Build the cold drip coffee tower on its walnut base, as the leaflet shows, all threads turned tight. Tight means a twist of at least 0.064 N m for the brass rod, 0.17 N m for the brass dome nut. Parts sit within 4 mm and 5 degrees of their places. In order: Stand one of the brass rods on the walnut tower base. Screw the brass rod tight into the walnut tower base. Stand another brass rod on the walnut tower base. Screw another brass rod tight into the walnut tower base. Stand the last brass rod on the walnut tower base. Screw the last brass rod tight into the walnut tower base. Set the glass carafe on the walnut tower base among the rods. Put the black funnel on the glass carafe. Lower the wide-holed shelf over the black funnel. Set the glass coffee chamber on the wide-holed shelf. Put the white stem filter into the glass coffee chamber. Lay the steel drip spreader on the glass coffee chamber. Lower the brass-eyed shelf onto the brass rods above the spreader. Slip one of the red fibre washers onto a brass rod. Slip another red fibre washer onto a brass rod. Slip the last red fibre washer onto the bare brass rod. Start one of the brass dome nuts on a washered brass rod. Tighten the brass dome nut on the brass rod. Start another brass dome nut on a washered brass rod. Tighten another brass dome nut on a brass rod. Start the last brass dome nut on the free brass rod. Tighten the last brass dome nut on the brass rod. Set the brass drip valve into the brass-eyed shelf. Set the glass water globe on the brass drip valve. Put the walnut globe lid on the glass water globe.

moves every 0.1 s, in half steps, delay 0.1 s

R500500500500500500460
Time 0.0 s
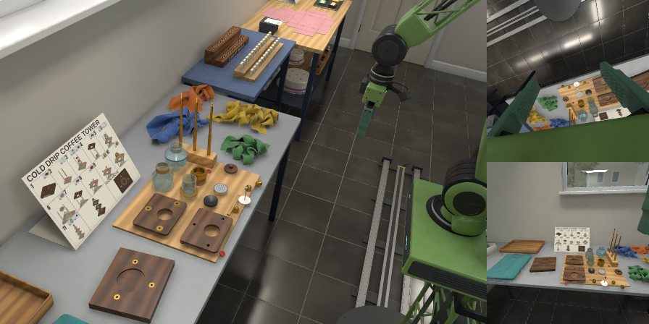C539 R610669515501600500456500410104e675516481

R494502506500498500460
R481508515500494500460
R459516533500486500460
R436526553500478500460
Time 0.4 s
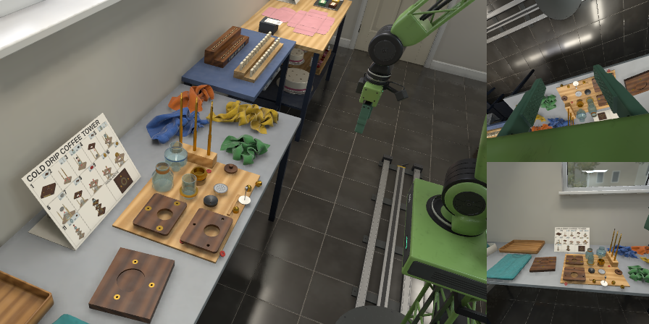C539 R607670517500600500459500409074e672516482

R419532568500474500460
R410536575500472500473
R408538577500470500500
R406538577502468502500
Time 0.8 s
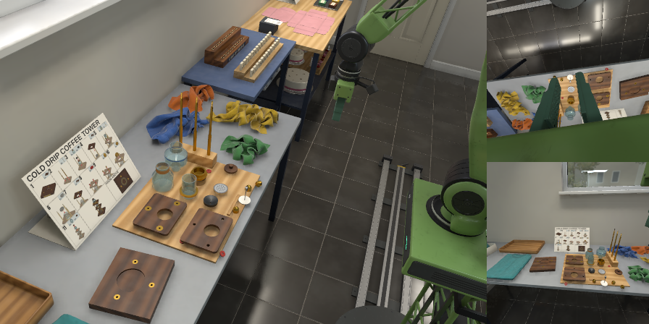C539 R589677532501600500478500402026e651520495

R404538577502468502500
R406536577502470502500
R406538579500470500500
R406538579500470500500
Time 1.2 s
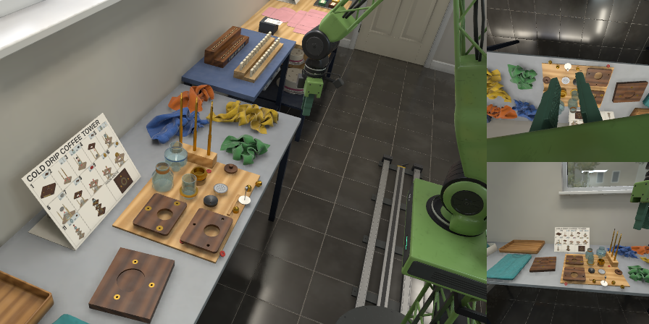C539 R571684546501600500498500400026e630528510

R406536577502468502500
R406536577502468502500
R406536577502470502500
R406538579500470502500
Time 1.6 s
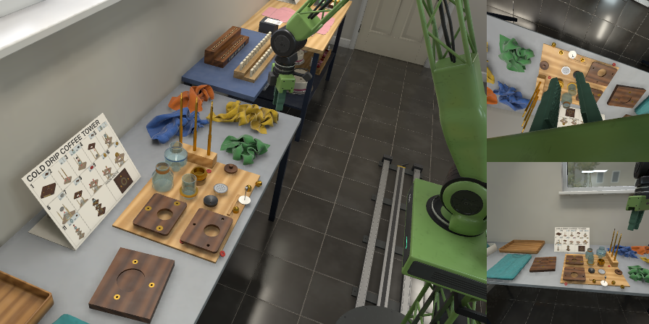C539 R548693565501600500525500403026e611539524

R406536577500468502500
R406536577502468502500
R406538577502470502500
R406538577500470500500
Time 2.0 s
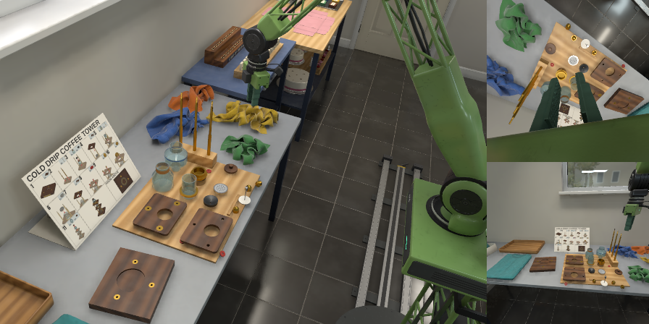C539 R528702582500600500547500412026e596552536

R406536579500468500500
R404536577502468502500
R408534573502470502500
R415534570502472502500
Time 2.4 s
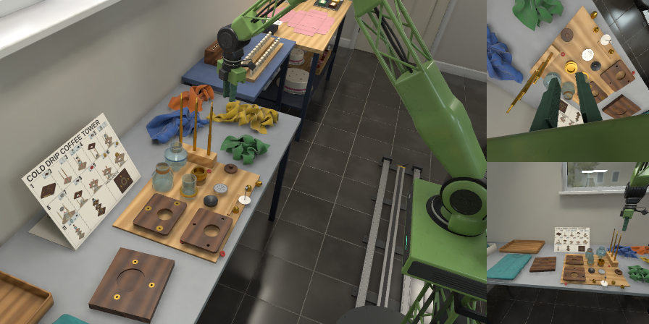C539 R508710599501600500566499425026e581569548

R432526557502478502500
R455516537500486502500
R477506518500492502500
R491502507
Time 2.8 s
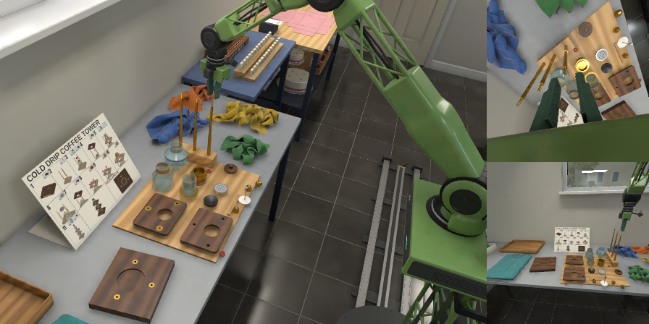C539 R495715609501600499576499435026e572583555

hold
hold
R500502500
R500516502
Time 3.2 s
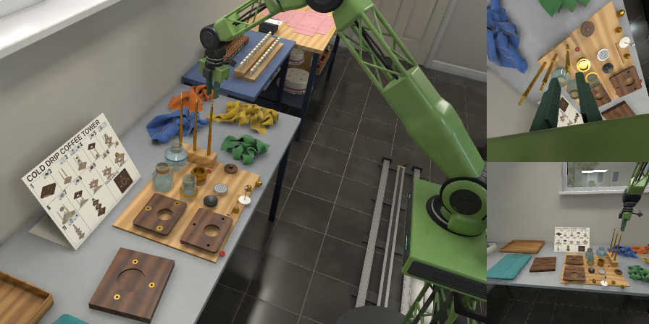C539 R494715610500600500577500436026e571584556

R502534502
R502554502
R500566500502500500500
R500570500
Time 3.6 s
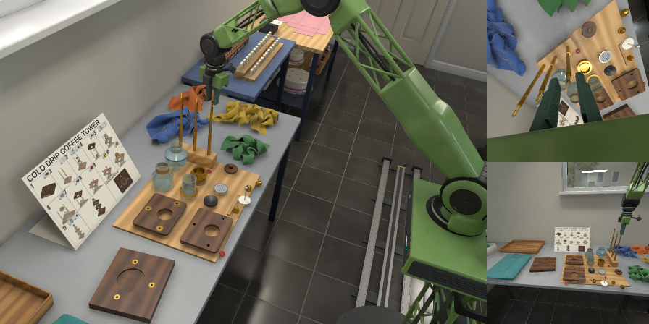C539 R495724610500600500577500436026e569588558

R500568500
R500556502
R500542500
R500522498
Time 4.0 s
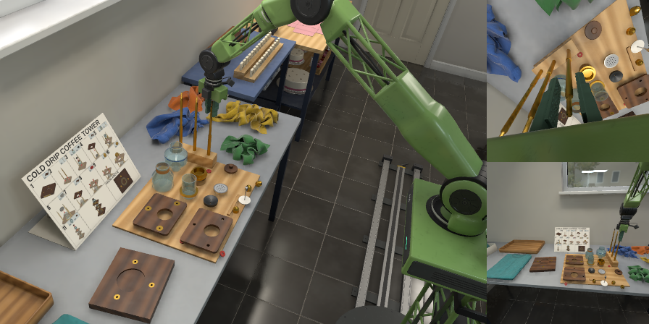C539 R494737610500600500577500436026e565595560

R500506500
hold
R500500500500500500474
hold
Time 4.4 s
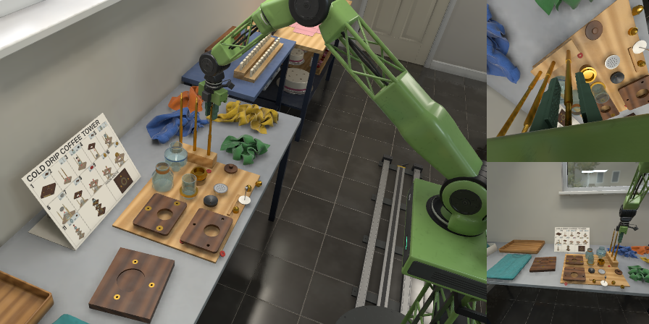C539 R495739610500600501577500436026e564597561

hold
hold
hold
hold
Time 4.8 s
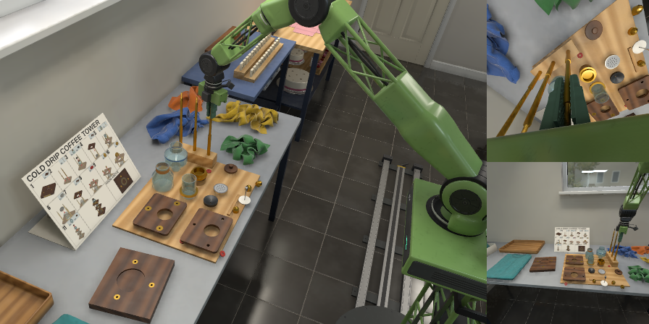C539 R494739610500600500577500436009e564597561

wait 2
R500482500
R500462500
R500438500
R498426498500498500500
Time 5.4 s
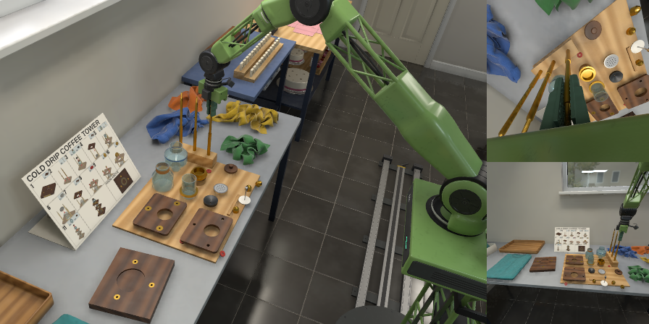C539 R495735610500600500577500436009e565595560

R484434479500484500500
R467448457500466500500
R451462436500448500500
R442466421500438500500
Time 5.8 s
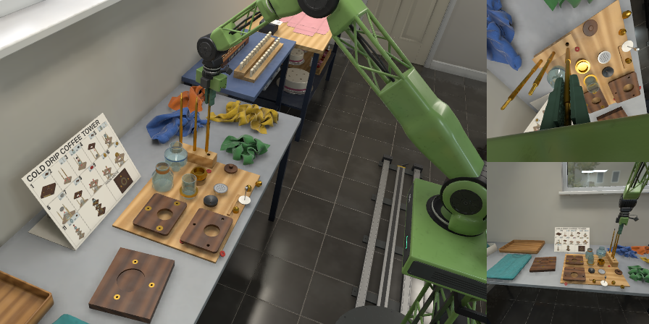C539 R491722606500600500584500446009e567588555

R436468413500432502500
R432470411500428500500
R432470411500426500500
R431470409500426500500
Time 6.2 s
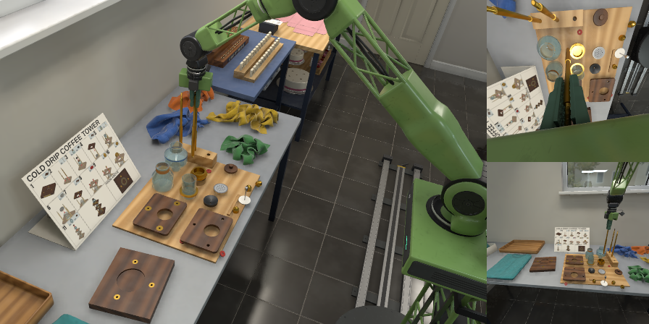C539 R479716590500600500599500487009e561586542

R433470409500426500500
R432472411500428500500
R432474411500428502500
R434480413500428502500
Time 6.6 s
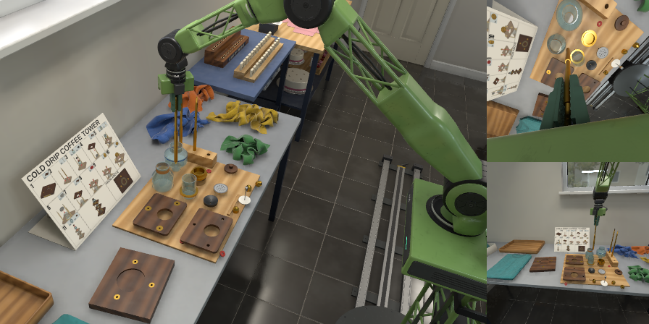C539 R463709568501600500588499547009e555587530

R440506419500434500500
R449538432500444500500
R465574457500464500500
R484590479500484500500
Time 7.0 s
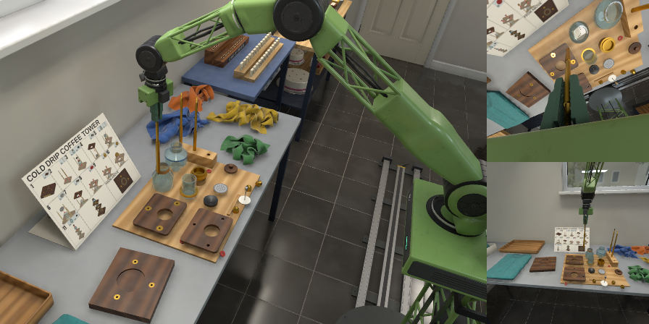C539 R451709552500600501559499581009e547592519

R496578496498494500500
R500548500
R502520500
hold
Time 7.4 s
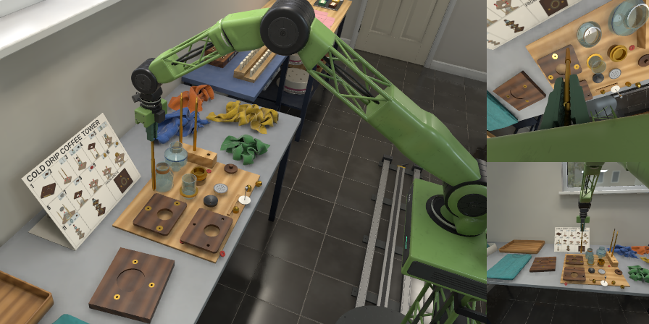C539 R447726548500600500548500588009e541601520

hold
hold
hold
B500500501
B500500509
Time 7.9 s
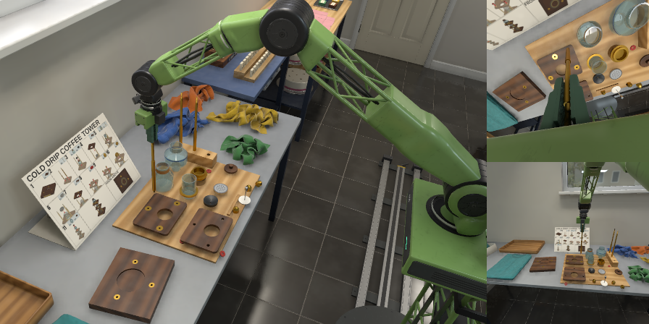C539 R447728547500600500548500588009e541602520

B500500523
B500500540
B500500553
B500500563
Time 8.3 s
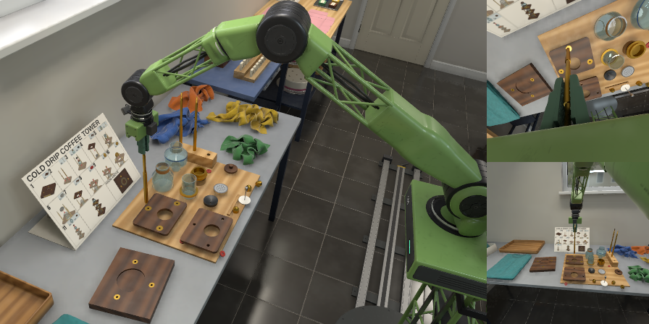C539 R442728526500600500540500592009e538602509

B500500568
B500500569
B500500565
B500500556
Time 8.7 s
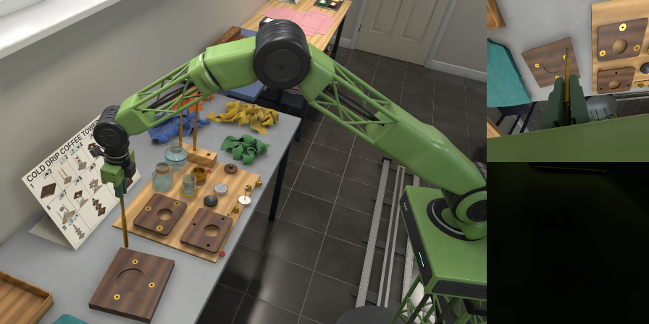C539 R436728479500600500523500597009e534602477

B500500544
B500500529
B500500513
hold
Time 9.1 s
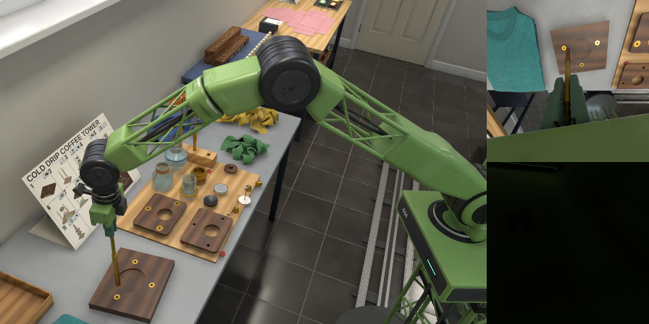C539 R438727441500600500509500600009e535602454

hold
hold
hold
R501502488
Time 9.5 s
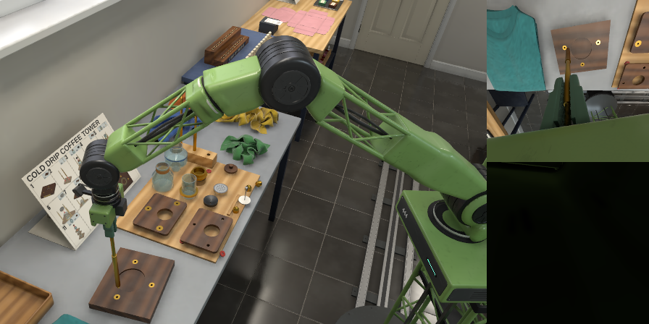C539 R438727442500600500509500600009e535602453

R504506476500498500500
R504514478
R503518488500498500500
R500514496
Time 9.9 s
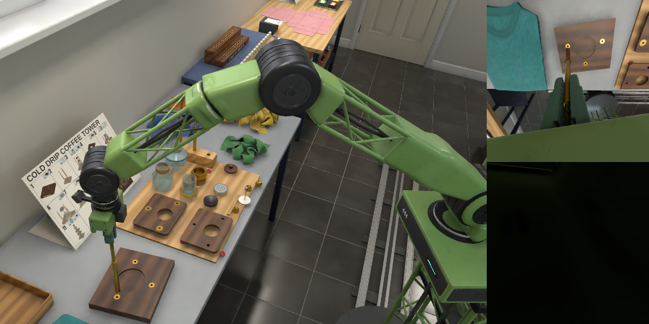C539 R438729438500600500508500600009e534602451

hold
hold
hold
R494508504
R490518505
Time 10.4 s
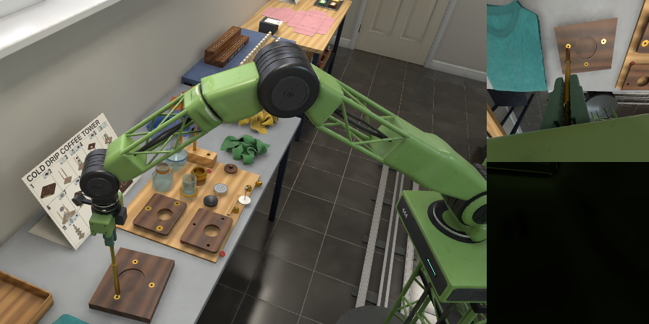C539 R438731438500600500508500600009e534603451

R492524503
R498518502
R500510500
R500508500
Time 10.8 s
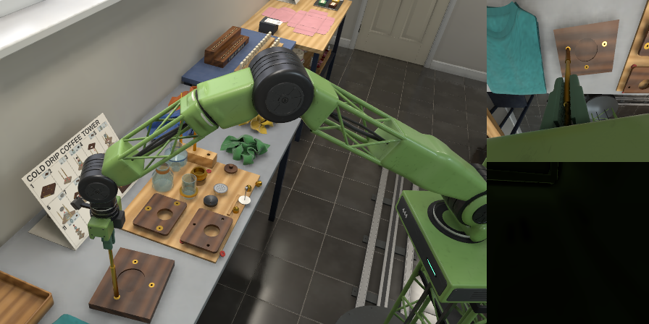C539 R437735438500600500508500600009e532607451

hold
hold
hold
R500500500500534500500
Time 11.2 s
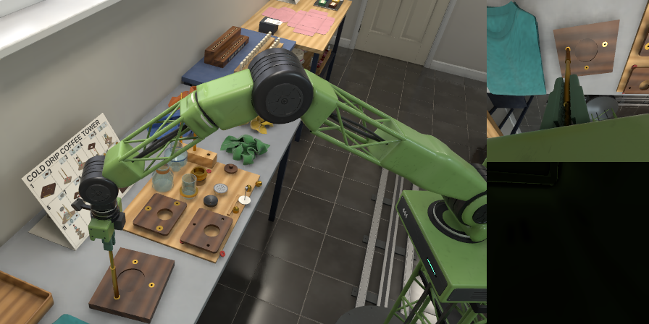C539 R437737438500600500508500600009e532608451

R500500500500568500500
R500500500500580500500
R500500500500582500500
R500500500500582500500
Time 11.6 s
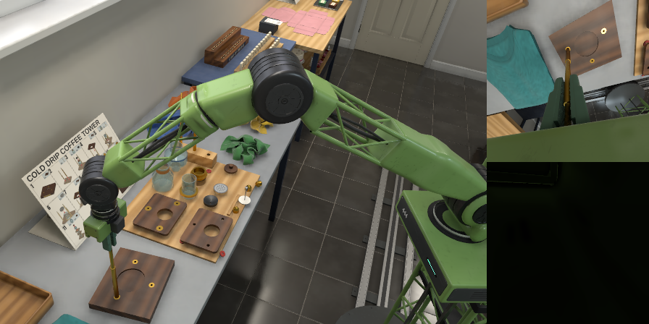C539 R437737438500600500546500589009e532607451

R500500500500582500500
R500500500498582500500
R500500500498580500500
R500500500500580500500
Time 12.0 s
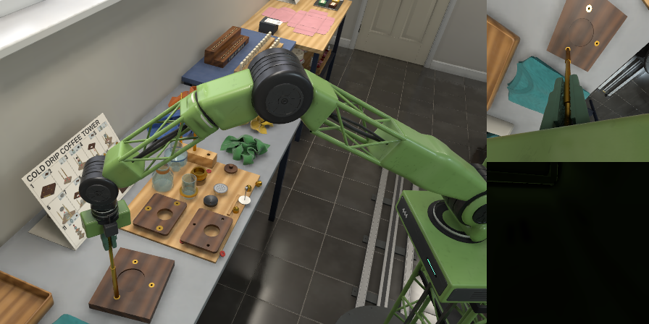C539 R437737439500600500585500552009e532607451

R500500500498582500500
R500500500498582500500
R500500500500582500500
R500500500500582500500
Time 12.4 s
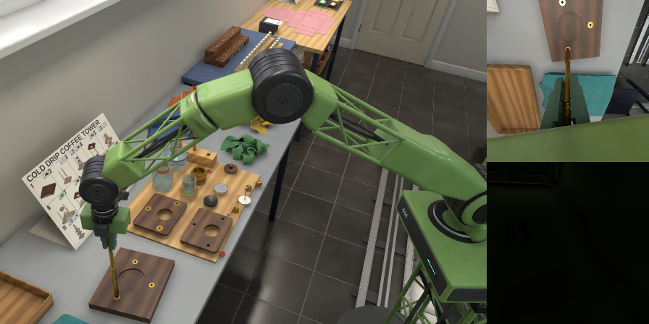C539 R437737439500600500599500486009e532608451

R500500500500582500500
R500500500500582500500
R500500500500580500500
R500500500500580500500
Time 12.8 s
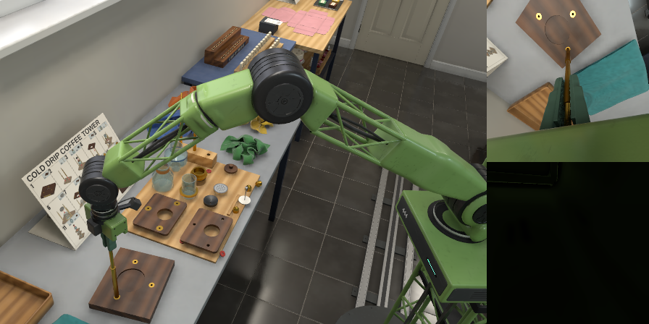C539 R437737439500600500577500436009e532608451

R500500500500582500500
R500500500500582500500
R500500500500582500500
R500500500500582500500
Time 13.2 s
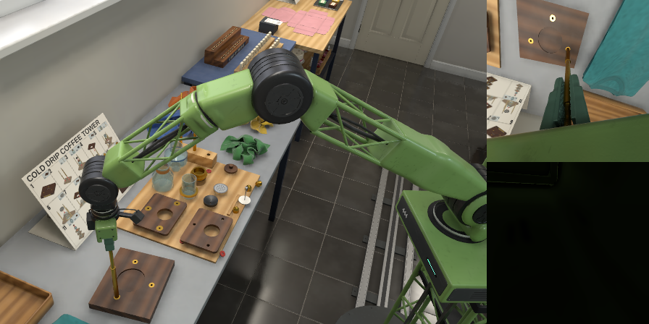C539 R437737438500600500519500402009e532608451

R500500500500580500500
R500500500500580500500
R500500500500582500500
R500500500500582500500
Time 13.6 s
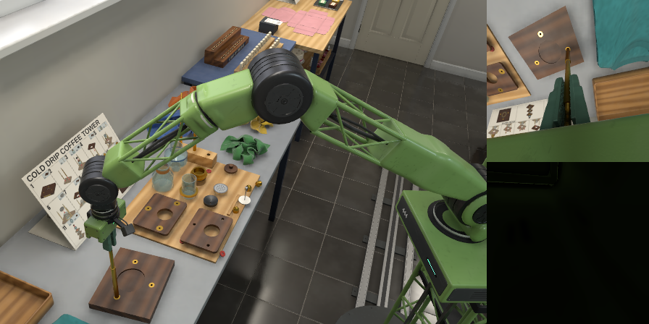C539 R437737438500600500459500409009e531608451

R500500500500582500500
R500500500500582500500
R500500500500582500500
R500500500500582500500
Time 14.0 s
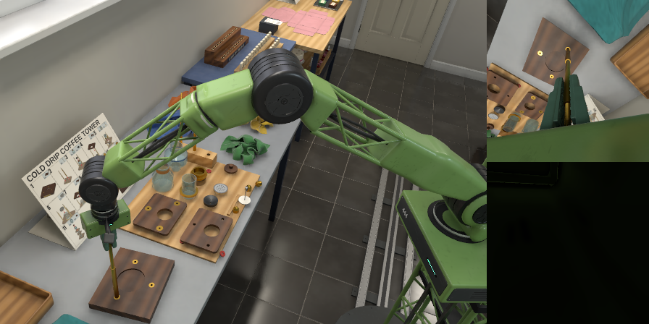C539 R437737438500600500414500450009e531608451

R500500500500580500500
R500500500500580500500
R500500500500582500500
R500500500500582500500
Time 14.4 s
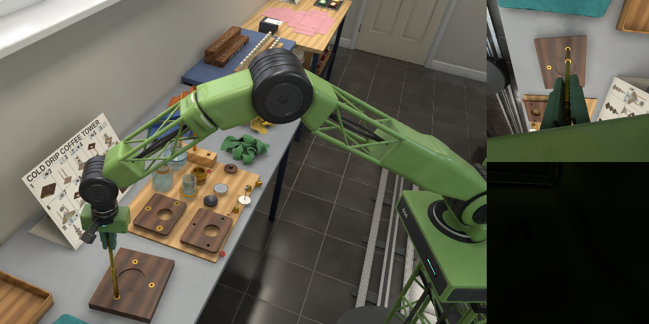C539 R437737439500600500400500508009e531608451

R500500500500582500500
R500500500500582500500
R500500500500582500500
R500500500500580500500
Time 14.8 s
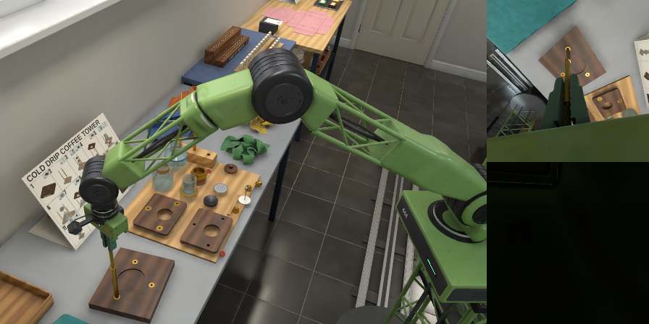C539 R437737439500600500424500565009e532608451

R500500500500574500500
R500500500500548500500
hold
hold
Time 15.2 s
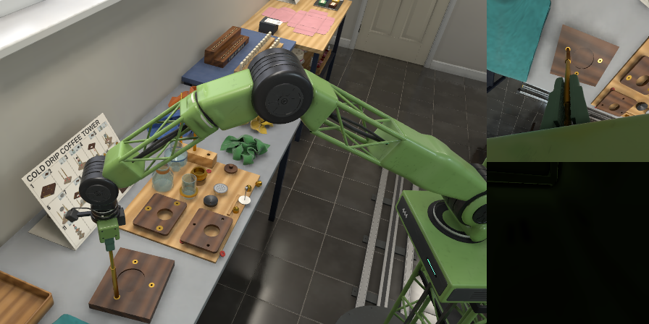C539 R437737439500600500465500594009e532608451

hold
R500502500500500500510
R500502500500500500508
hold
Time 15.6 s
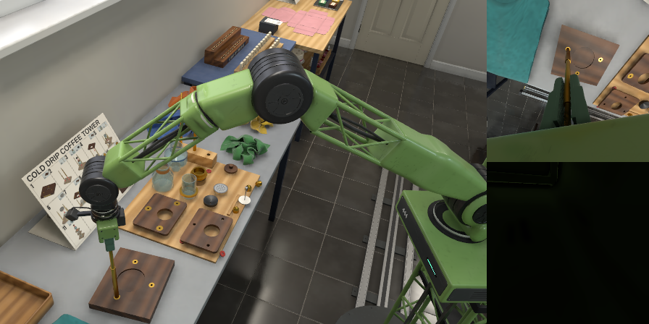C539 R437737439500600500466500594014e532608451

hold
R500500500500482500500
R500500500500450500500
R500500500500426500500
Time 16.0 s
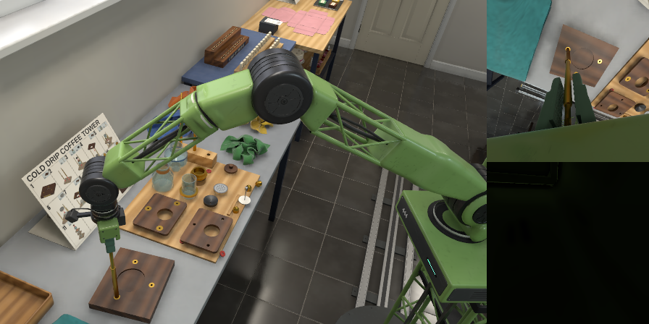C539 R437737439500600500461500592017e531608451

R500500500500418500500
R500500500500418500500
R500500500500420500500
R500500500500420500500
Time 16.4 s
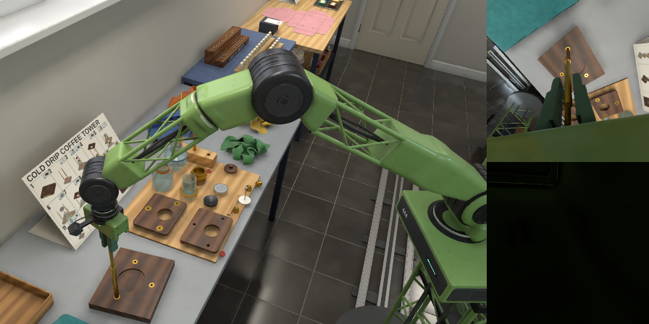C539 R437737439500600500413500549017e531608451

R500500500500418500500
R500500500500418500500
R500500500500418500500
R500500500500418500500
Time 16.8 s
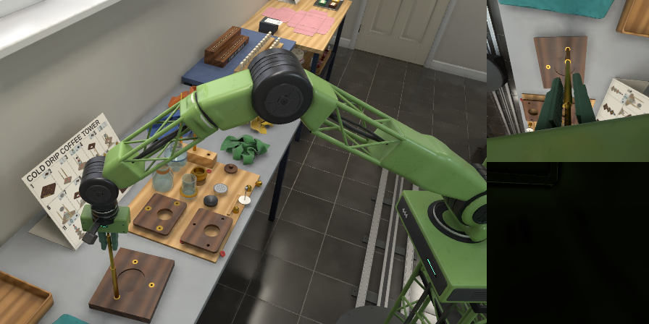C539 R437737439500600500401500489017e531608451

R500500500500420500500
R500500500500420500500
R500500500500418500500
R500500500500418500500
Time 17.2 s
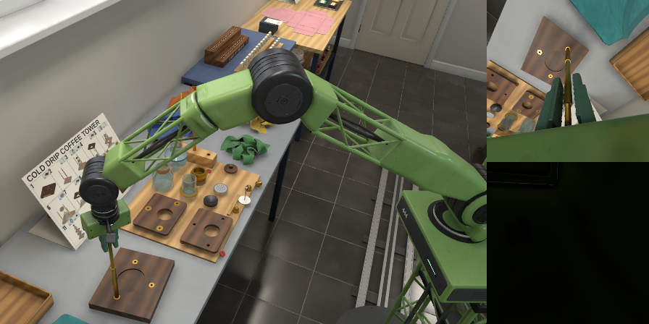C539 R437737439500600500425500434017e531608451

R500500500500420500500
R500500500500420500500
R500500500500418500500
R500500500500418500500
